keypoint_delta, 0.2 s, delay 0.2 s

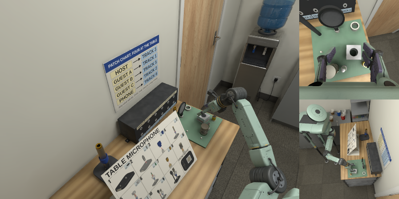R 280 718 740, -38 81 45, 77 0 64, 76. Base. Camera 828, -4 64 77, 100 6 0

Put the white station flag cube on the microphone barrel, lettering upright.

R522514501500501501501499501 B500500500
